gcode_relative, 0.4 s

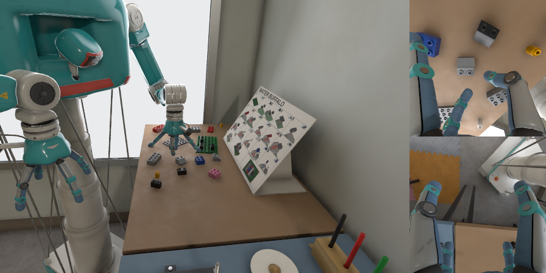R 272 -201 146, 0 1 -100, 0 100 1, 126, tips 0 -73 123, 72 0 123, 0 72 123, -72 0 123. L 295 210 61, 0 0 -100, 40 -91 0, 28, tips 0 21 124, 92 0 112, 0 -21 123, -94 0 111. Base. Camera 738 -415 478, -41 81 -42, 88 48 6

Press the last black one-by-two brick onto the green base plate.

T2 G91 G1 X19.2 Y-89.0 Z7.9 A-0.4 B-0.1 C-7.8 S28.7
